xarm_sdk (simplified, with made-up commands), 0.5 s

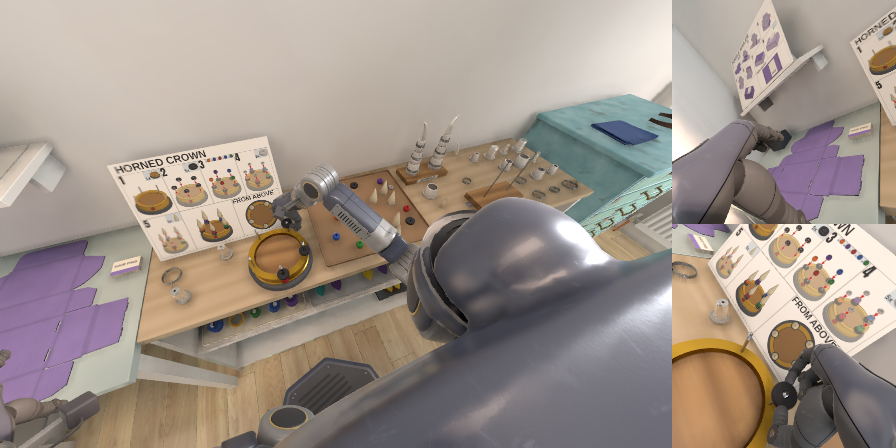R 522 -181 92, -3 10 -99, 96 27 0, 16, tips 16 26 106, 17 68 108, 6 45 63, -10 43 56, -22 42 51. L 400 329 202, 54 17 -83, -79 -24 -56, 96, tips 15 12 123, 21 -106 124, 4 -106 125, -13 -107 122, -28 -104 102. Base. Head -37 52. Camera 93 -46 634, 50 -37 -78, -60 -80 0
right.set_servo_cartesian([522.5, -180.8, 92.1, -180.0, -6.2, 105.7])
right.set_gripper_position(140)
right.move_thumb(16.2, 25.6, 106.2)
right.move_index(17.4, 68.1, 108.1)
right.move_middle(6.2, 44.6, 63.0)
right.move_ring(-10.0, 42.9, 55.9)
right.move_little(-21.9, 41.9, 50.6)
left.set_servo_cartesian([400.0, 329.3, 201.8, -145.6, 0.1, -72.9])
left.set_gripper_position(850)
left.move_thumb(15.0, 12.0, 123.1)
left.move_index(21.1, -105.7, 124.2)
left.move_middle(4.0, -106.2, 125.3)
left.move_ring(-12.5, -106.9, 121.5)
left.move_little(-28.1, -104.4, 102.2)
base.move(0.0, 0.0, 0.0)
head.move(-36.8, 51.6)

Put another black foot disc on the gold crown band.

right.set_servo_cartesian([521.7, -180.3, 56.1, -180.0, -6.3, 105.7])
right.set_gripper_position(154)
right.move_thumb(16.4, 24.0, 106.3)
right.move_index(17.4, 69.7, 108.2)
right.move_ring(-10.1, 43.2, 55.8)
right.move_little(-21.5, 41.9, 50.5)
left.set_servo_cartesian([400.1, 329.1, 201.8, -145.6, 0.2, -72.9])
base.move(-0.3, -0.1, 0.0)
